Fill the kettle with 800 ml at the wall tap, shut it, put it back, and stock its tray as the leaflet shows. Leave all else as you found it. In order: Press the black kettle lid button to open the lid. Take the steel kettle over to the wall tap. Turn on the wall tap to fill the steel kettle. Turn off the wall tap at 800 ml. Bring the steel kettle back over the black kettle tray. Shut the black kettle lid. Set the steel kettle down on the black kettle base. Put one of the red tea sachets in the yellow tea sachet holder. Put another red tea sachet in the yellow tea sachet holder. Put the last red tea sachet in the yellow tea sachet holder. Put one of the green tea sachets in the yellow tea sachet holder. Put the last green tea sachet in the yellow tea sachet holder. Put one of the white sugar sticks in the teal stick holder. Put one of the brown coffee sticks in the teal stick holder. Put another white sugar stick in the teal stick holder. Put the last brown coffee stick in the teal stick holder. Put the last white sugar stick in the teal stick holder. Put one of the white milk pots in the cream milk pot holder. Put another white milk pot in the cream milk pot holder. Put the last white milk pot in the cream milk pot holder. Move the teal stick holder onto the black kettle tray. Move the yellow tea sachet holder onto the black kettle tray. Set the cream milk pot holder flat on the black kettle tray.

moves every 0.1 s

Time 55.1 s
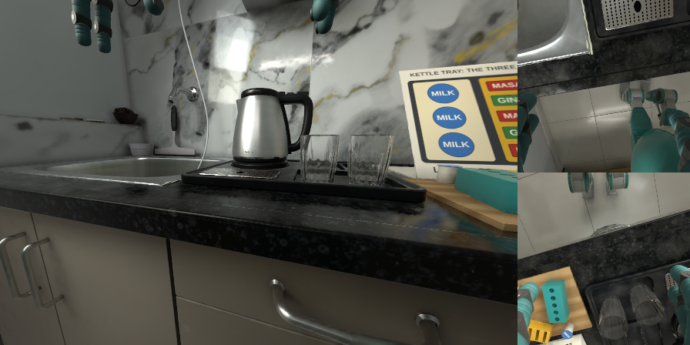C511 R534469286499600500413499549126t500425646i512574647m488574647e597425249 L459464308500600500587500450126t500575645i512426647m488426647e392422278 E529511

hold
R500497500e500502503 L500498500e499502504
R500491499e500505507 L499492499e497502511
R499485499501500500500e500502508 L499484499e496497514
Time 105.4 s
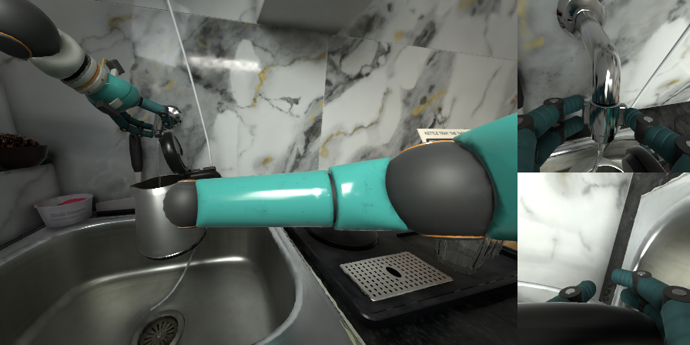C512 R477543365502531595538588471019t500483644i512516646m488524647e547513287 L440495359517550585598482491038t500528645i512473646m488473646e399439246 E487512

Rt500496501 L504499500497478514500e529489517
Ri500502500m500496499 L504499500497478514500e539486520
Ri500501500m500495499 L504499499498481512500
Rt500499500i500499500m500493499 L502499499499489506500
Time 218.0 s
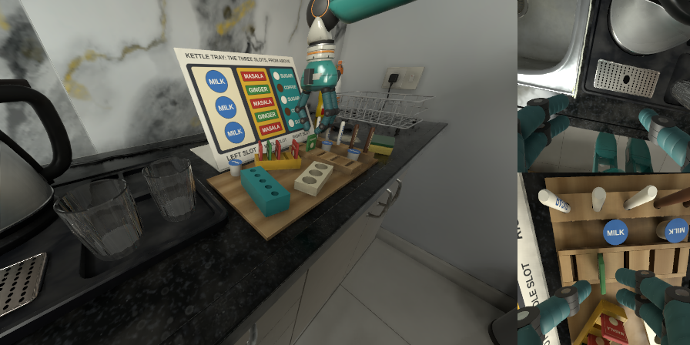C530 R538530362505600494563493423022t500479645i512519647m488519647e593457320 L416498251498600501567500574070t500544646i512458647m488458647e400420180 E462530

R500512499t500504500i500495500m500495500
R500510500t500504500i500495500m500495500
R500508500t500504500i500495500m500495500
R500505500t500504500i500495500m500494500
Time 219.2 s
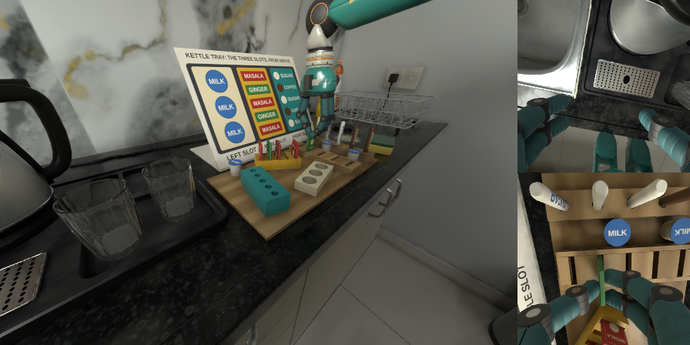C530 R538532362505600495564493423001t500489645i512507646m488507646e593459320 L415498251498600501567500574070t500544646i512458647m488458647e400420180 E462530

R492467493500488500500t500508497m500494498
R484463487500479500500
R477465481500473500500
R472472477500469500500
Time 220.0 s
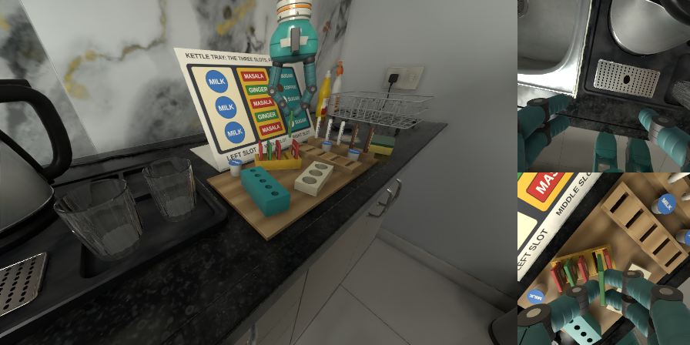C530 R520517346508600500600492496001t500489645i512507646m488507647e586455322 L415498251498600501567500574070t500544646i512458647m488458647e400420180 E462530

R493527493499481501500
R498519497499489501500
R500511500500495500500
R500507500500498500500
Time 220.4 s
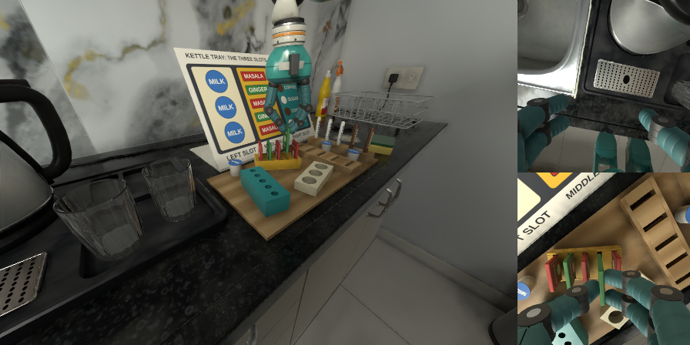C530 R518525345507600501599493511001t500489645i512507646m488507647e585459323 L416498251498600501567500574070t500544646i512458647m488458647e400420180 E462530

hold
hold
hold
R502503500
R502505500499501501500
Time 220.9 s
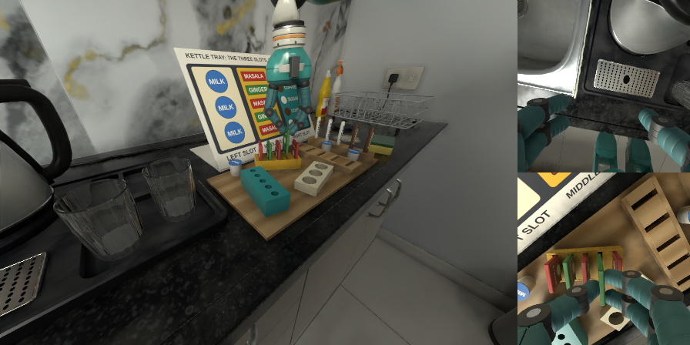C530 R519526345507600500599493511001t500489645i512507646m488507647e585459323 L416498251498600501567500574070t500544646i512458647m488458647e400420180 E462530

R502506500
R501507500
R500508500
R499507500
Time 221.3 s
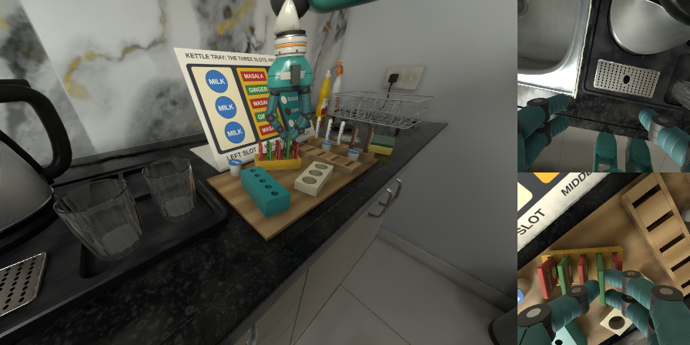C530 R519529345506600499599494511001t500489645i512507646m488507647e586460323 L416498251498600501567500574070t500544646i512458647m488458647e400420180 E462530

R500505500
R500503500
R500502500
hold
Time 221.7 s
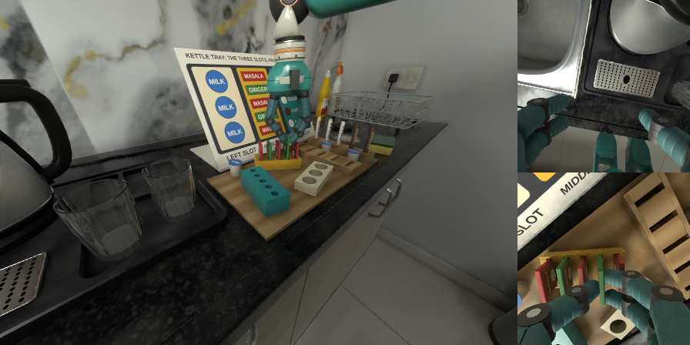C530 R519531345506600500599494511001t500489645i512507646m488507647e586461323 L416498251498600501567500574070t500544646i512458647m488458647e400420180 E462530

hold
hold
Rt500504498i500497499m500497498
R500501500t500501500i500499500m500499500
Rt500498500i500502500m500502500
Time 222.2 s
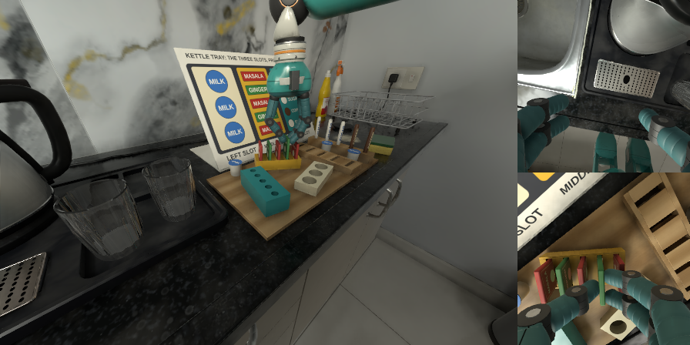C530 R519531345506600500599494511002t500488645i512508647m488507647e586461323 L416498251498600501567500574070t500544646i512458647m488458647e400420180 E462530

Rt500497500i500503500m500503500
Rt500496500i500504500m500504500
R501498500t500492500i500509500m500510500
R502490500500498500500t500488500i500515500m500515500
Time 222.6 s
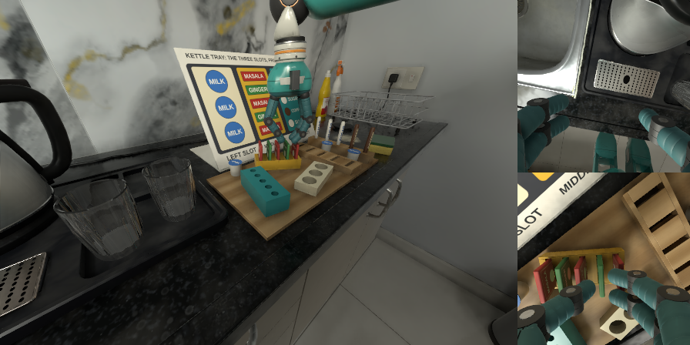C530 R519530345506600499599494511016t500481645i512514647m488515647e586461323 L416498251498600501567500574070t500544646i512458647m488458647e400420180 E462530

R505481503501496500500t500491500
R520478510501492500500e515484493
R535481517502488500500
R544486521502485500500
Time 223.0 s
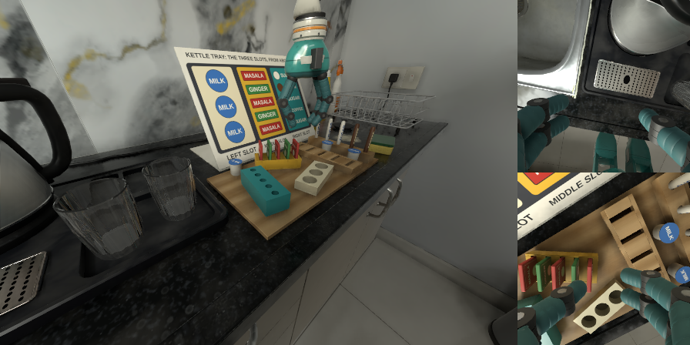C530 R530521351506600503597493525033t500474646i512525647m488525647e593455320 L416498251499600501567500574070t500544646i512458647m488458647e399420180 E462530

R547489523503482500500
R549493523503482500500
R548496523503482500500
R544499522502483500500
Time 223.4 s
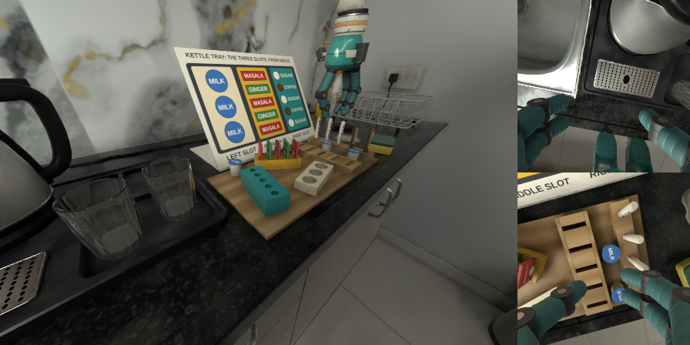C530 R551519361504600509586492550033t500474645i512525647m488525647e606450311 L416498251499600501567500574070t500544646i512458647m488458647e399420180 E462530

R539502519502485500500
R525507512502490500500
R511510505501495500500
R503508502
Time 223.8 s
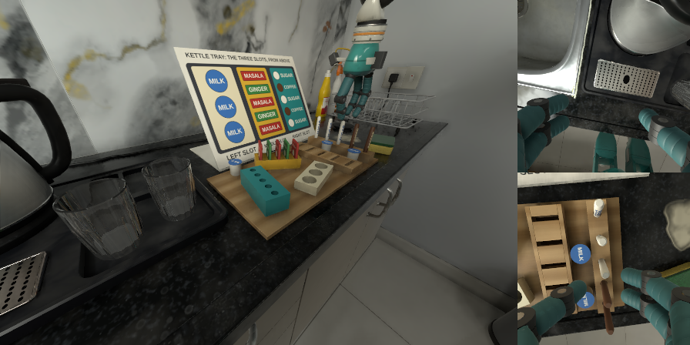C530 R561522366503599511579491561033t500474645i512525647m488525647e610448307 L415498251499600501567500574070t500544646i512458647m488458647e399420180 E462530

R501505501500499500500
hold
hold
hold
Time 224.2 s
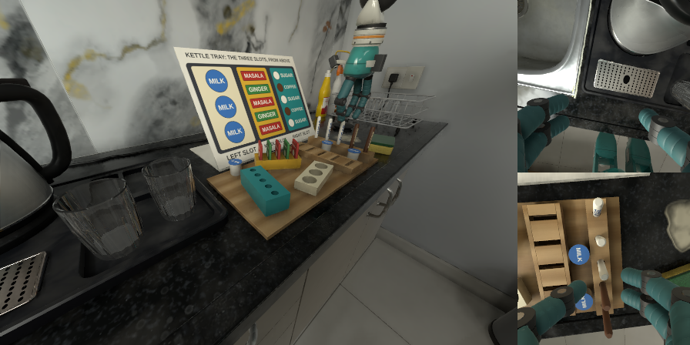C530 R561522366502599511579491561033t500474645i512525647m488525647e610449308 L416498251498600501567500574070t500544646i512458647m488458647e399420180 E462530

R501506500t500505500i500495500m500495500
R501511500
R501513500t500505500i500495500m500495500
R501511500t500505500i500495500m500495500
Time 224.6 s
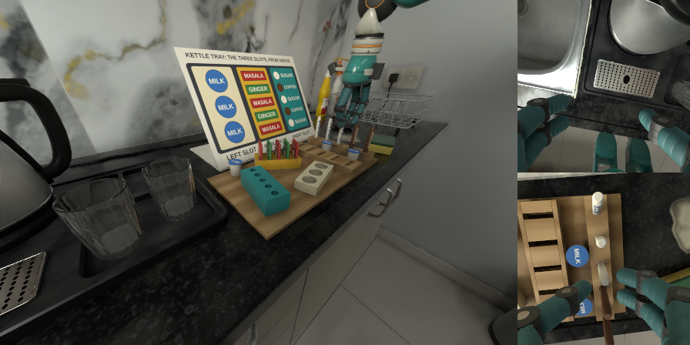C530 R561527366502599511579491561023t500480645i512520647m488520647e610450308 L416498251498600501567500574070t500544646i512458647m488458647e399420180 E462530

R501509500t500505500i500495500m500495500
R500505500t500505500i500495500m500495500
Rt500505500i500495500m500495500
Rt500505500i500495500m500495500
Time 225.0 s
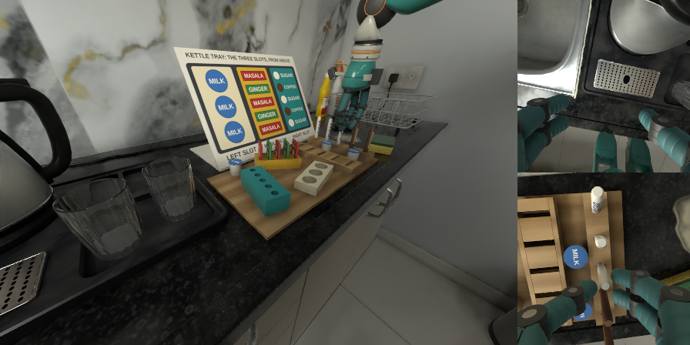C530 R561529366502599511579491561011t500486645i512514647m488514647e610450308 L416498251498600501567500574070t500544646i512458647m488458647e399420180 E462530

R500500500t500505500i500495500m500495500
Rt500505500i500495500m500494500
Rt500505500i500495500m500494500
R500498500t500499500i500499500m500494500
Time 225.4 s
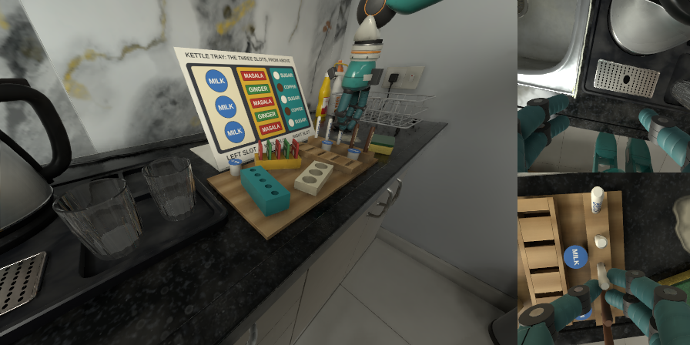C530 R561529366502599511579491561002t500490646i512511648m488508647e610450308 L416498251498600501567500574070t500544646i512458647m488458647e399420180 E462530

R500486500t500502499i500497499m500499499
R498473499t500504498i500496498m500499499
R489467493t500506498i500495498m500499499
R479470485
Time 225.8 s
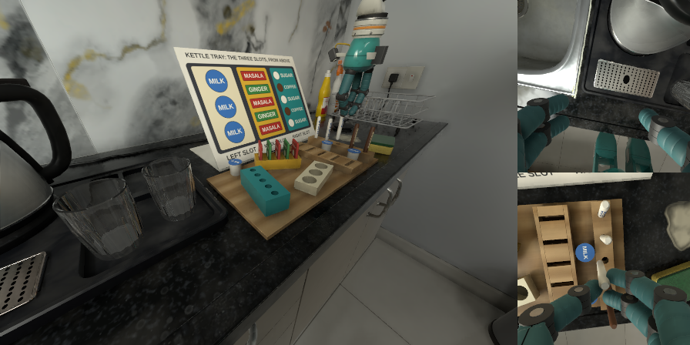C530 R558517364502599511579491561001t500491645i512511647m488506646e611448307 L416498251498600501567500574070t500544646i512458647m488458647e399420180 E462530

R469477477500499500500t500504499
R462484472
R459490470500499500500e487500511
R458494470500499500500e483501513
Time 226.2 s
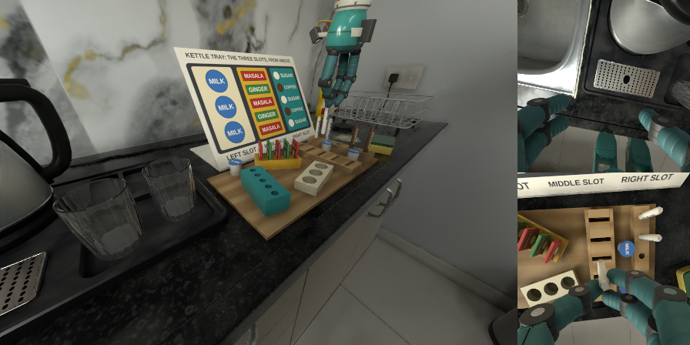C530 R544511353502599512578491562000t500491646i512511647m488505646e607447310 L416498251498600501567500574070t500544646i512458647m488458647e400420180 E462530

R457497470
R458500469499499500500
R458501469
R458502469500498500500
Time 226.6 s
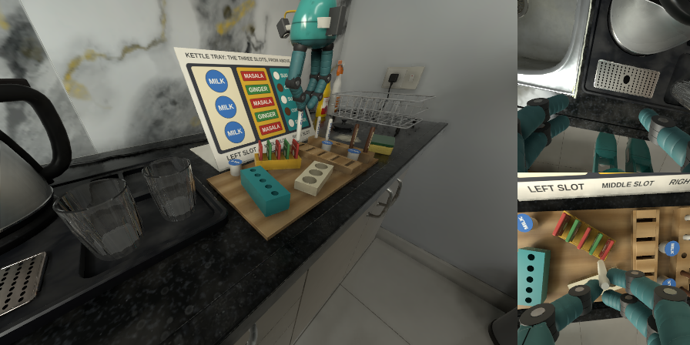C530 R522511337502599512577491563000t500491646i512511647m488505646e597450317 L415498251498600501567500574070t500544646i512458647m488458647e400420180 E462530

R457503470
R458506470e462507516
R461508472499499501500
R466509475
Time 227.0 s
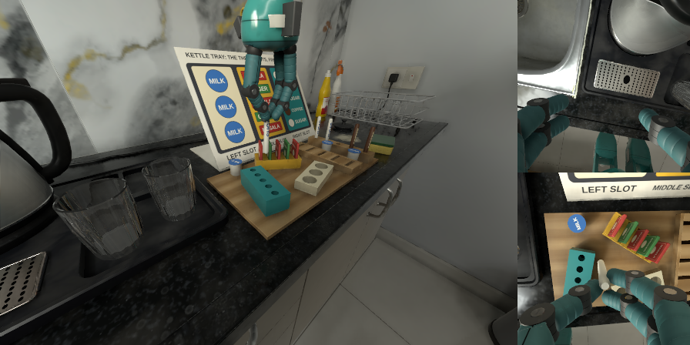C530 R505514325502599511576491565000t500491646i512511647m488505646e580454324 L416498251498600501567500574070t500544646i512458647m488458647e400420180 E462530

R478511483
R489510492
R496507497500499500500
R499505499
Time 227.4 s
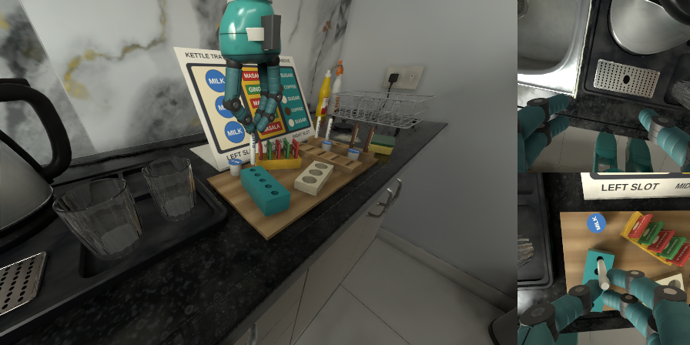C530 R500517321502599511575491566000t500491646i512511647m488505646e573457326 L416498251498600501567500574070t500544646i512458647m488458647e399420180 E462530

hold
hold
R500500500
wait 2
R500502501499500500500
R500505502
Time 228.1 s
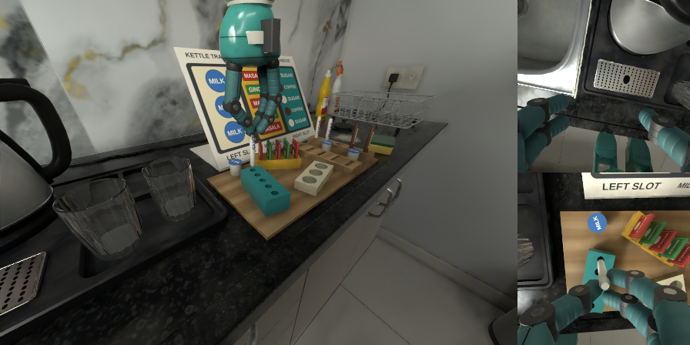C530 R500518321501599511575492566000t500491646i512511647m488505646e573458326 L416498251498600501567500574070t500544646i512458647m488458647e399420180 E462530

R501507501499500500500
R501507500
R500510500
R499513500
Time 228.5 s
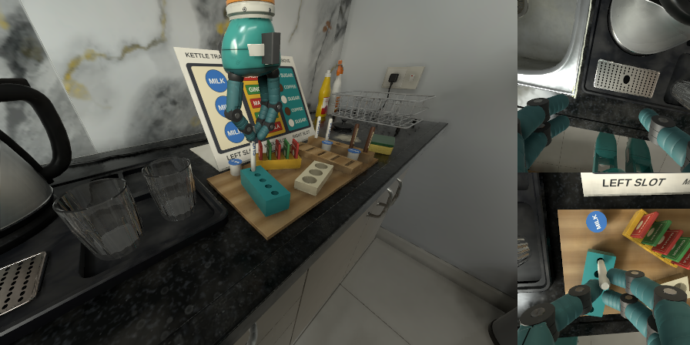C530 R500522321501600510575492566000t500491646i512511647m488505646e573459326 L416498251498600501567500574070t500544646i512458647m488458647e399420180 E462530

R500515500
R500514501
R500509500
R500504500
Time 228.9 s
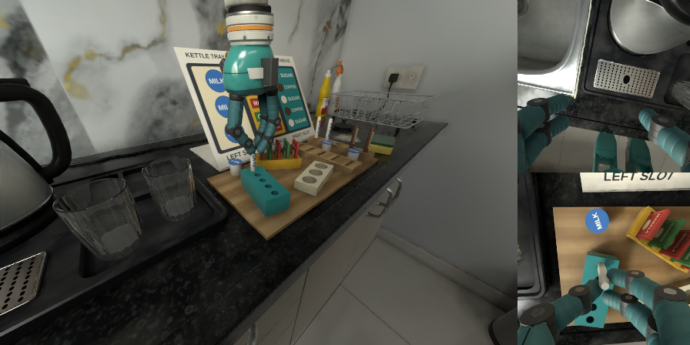C530 R500527321502600510575492566000t500491646i512511647m488505646e573462326 L416498251498600501567500574070t500544646i512458647m488458647e399420180 E462530

hold
hold
hold
R500501500t500502499i500498499
Rt500499500i500499500
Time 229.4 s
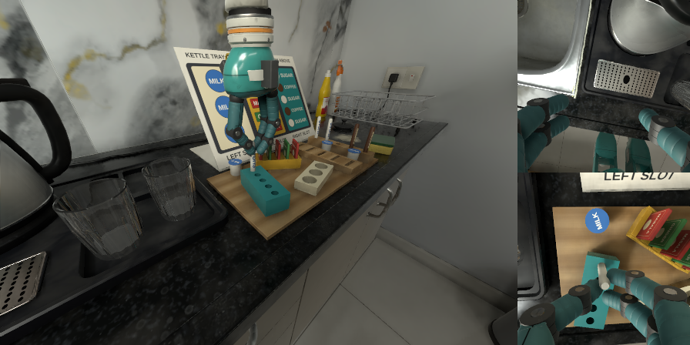C530 R500528322501600510575492566000t500491646i512511647m488505646e573462326 L416498251498600501567500574070t500544646i512458647m488458647e399420180 E462530

Rt500498500i500501500m500502500
Rt500497500i500503500m500503500
Rt500496500i500504500m500505500
R500498500t500493500i500507500m500510501
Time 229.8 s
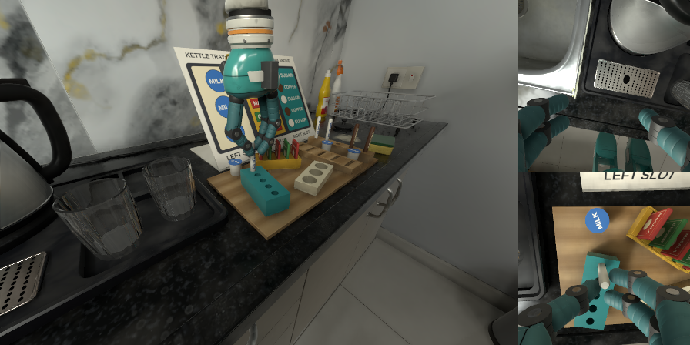C530 R500528322501600510575492566006t500487646i512514647m488508646e573462326 L416498251498600501567500574070t500544646i512458647m488458647e399420180 E462530

R500489500t500486500i500513500m500517501
R502480501i500510499
R514480507i500506499
R527484515500501500500
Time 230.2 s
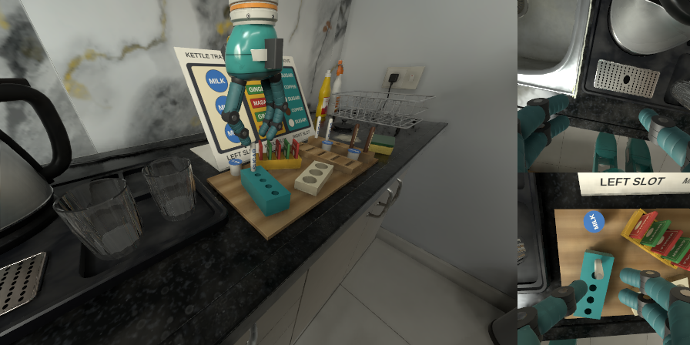C530 R503521323501599510575492566032t500474646i512525647m488523647e576459326 L416498251499600501567500574070t500544646i512458647m488458647e400420180 E462530

R537489520
R543492524500501500500
R546495525
R546496525500501500500
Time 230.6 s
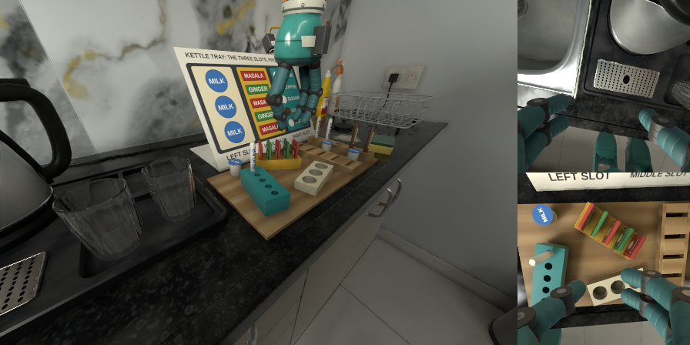C530 R521517333501599510576493565034t500473646i512525647m488525647e594454319 L416498251499600501567500574070t500544646i512458647m488458647e399420180 E462530

R546497525
R546499526501502499500
R546500526
R546500525500501500500
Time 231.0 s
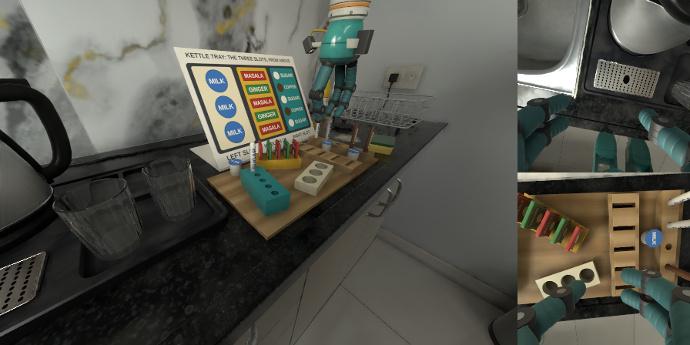C530 R541516344502599511577492563034t500473646i512525647m488525647e608448309 L416498251499600501567500574070t500544646i512458647m488458647e399420180 E462530

R546501525500501500500
R546503525
R542505523501501500500
R535507519
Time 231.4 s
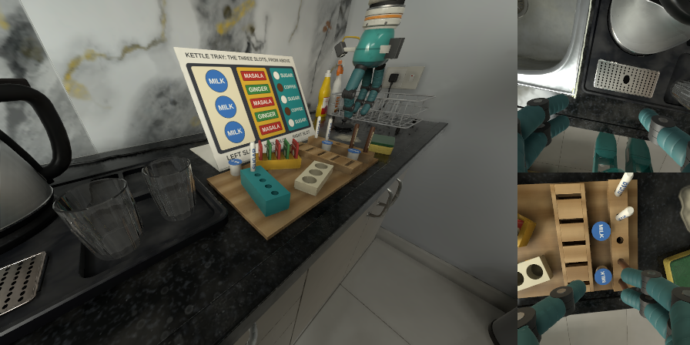C530 R559517354502599510578492562034t500473646i512525647m488525647e615444301 L416498251499600501567500574070t500544646i512458647m488458647e399420180 E462530

R521510512
R509511505500501499500
R502509502
R501505501
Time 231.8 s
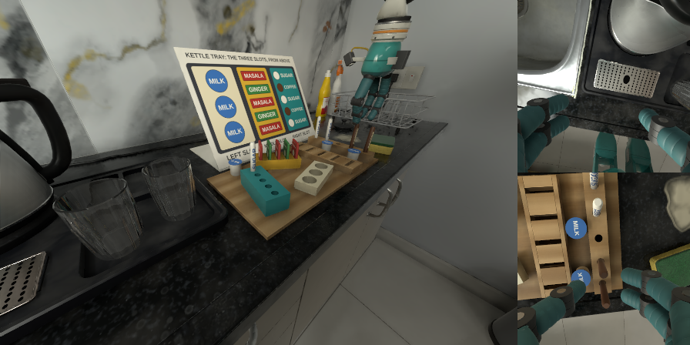C530 R567522359502599511579491561034t500473646i512525647m488525647e616444301 L415498251498600501567500574070t500544646i512458647m488458647e399420180 E462530

R501502500
hold
hold
hold
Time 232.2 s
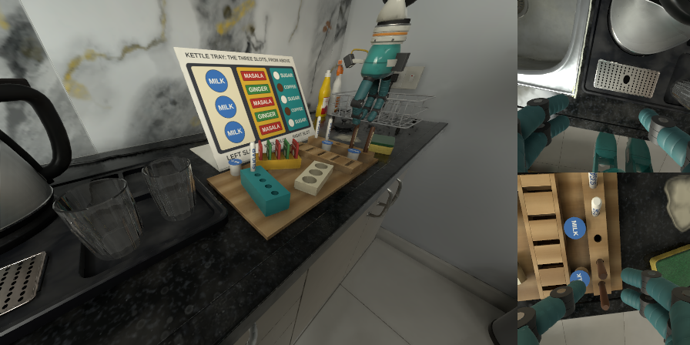C530 R567522359503599511579491561034t500473646i512525647m488525647e616444301 L416498251498600501567500574070t500544646i512458647m488458647e399420180 E462530

R500506500t500506500i500495500m500494500
R500511500
R500513500t500506500i500495500m500494500
R500511500t500506500i500495500m500494500
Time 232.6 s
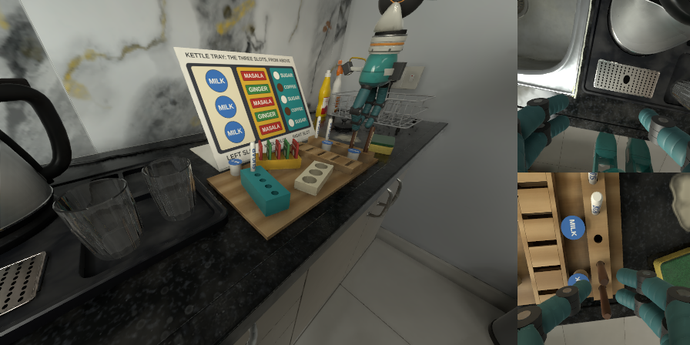C530 R567527359503599511579491561022t500480646i512520647m488519647e616445302 L416498251498600501567500574070t500544646i512458647m488458647e399420180 E462530

R500509500t500506500i500495500m500494500
R500506500t500506500i500495500m500494500
Rt500506500i500495500m500494500
Rt500506500i500495500m500494500
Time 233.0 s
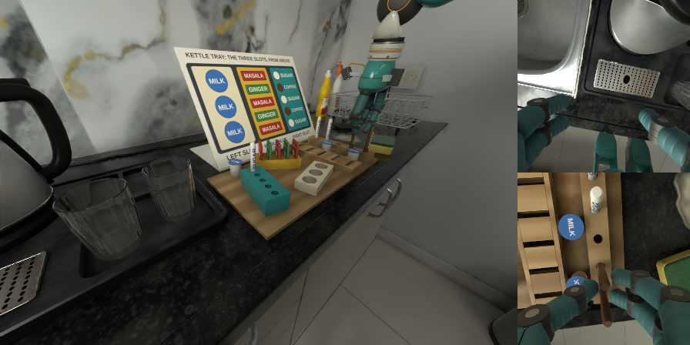C530 R567529359503599511579491561008t500487646i512514647m488512647e615446302 L416498251498600501567500574070t500544646i512458647m488458647e399420180 E462530

Rt500506500i500495500m500494500
Rt500506499i500495500m500494499
Rt500502499i500499500m500498499
R500498500t500504498i500497499m500498499
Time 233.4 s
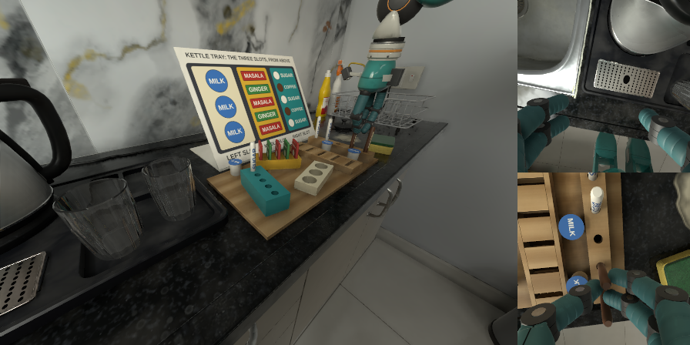C530 R567529359503599511579491561001t500491646i512513647m488506646e615446302 L416498251498600501567500574070t500544646i512458647m488458647e399420180 E462530

R500487500t500503498i500497498
R498476499500501501500t500504498i500495498m500498499
R489475493500505501500
R478479486500509500500
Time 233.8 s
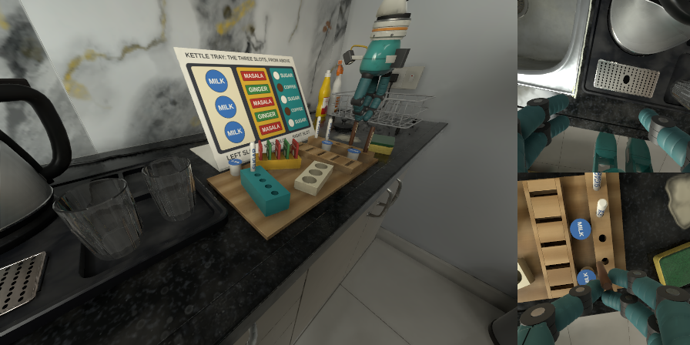C530 R564520357502599511582492557000t500492645i512512647m488505645e616444301 L416498251498600501567500574070t500544646i512458647m488458647e399420180 E462530

R466484480500513499500
R458488475500516500500
R455492473500518500500e482506518
R454494472500519500500
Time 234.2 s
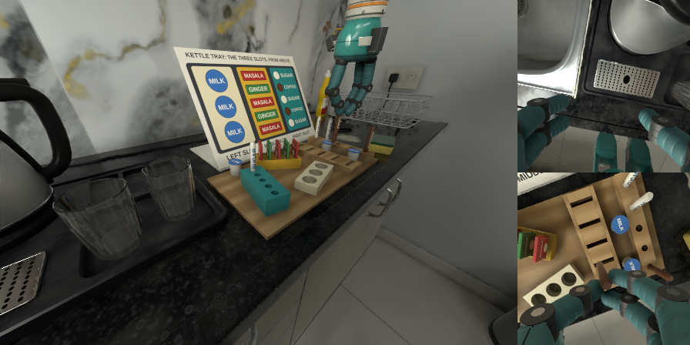C530 R546515345505599511593491535000t500492645i512512647m488505645e611446306 L415498251498600501567500574070t500544646i512458647m488458647e399420180 E462530

R454495472500520500500
R455497471499521500500
R454497472500521500500
R454498472500521500500
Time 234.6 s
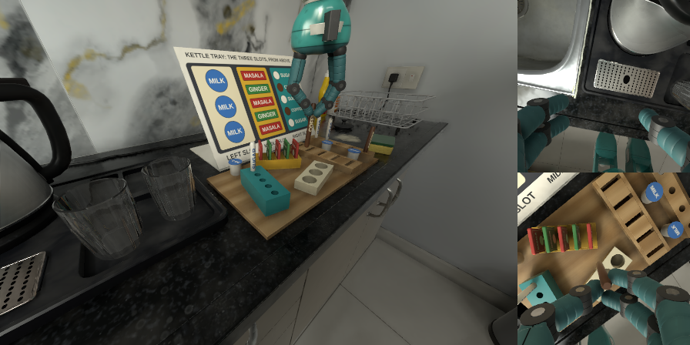C530 R525513332508599508599491505000t500492645i512512647m488505645e597451317 L416498251498600501567500574070t500544646i512458647m488458647e399420180 E462530

R454500472500521500500
R454501472500520500500e454506517
R457503474499517501500
R461505476500515501500
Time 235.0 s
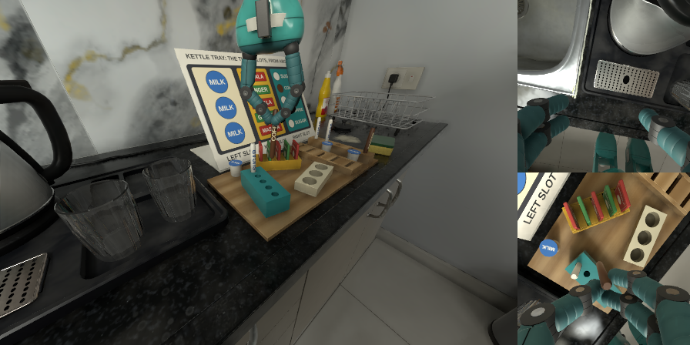C530 R506515320510599505597492477000t500492645i512512647m488505645e577455325 L415498251498600501567500574070t500544646i512458647m488458647e400420180 E462530

R475509484500511500500
R488509493500506500500
R496507497500503501500
R498504499500502501500
